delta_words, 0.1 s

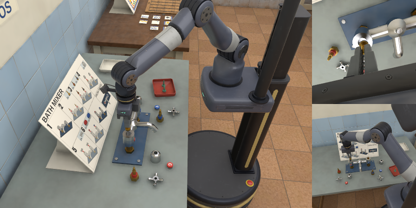R -91 749 736, 0 100 0, 10 0 99, 5. Base. Camera 1732, 1 66 75, 100 -2 0

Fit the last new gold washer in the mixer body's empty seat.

R right 1 down 12 near 5 tipaway 0 close 5
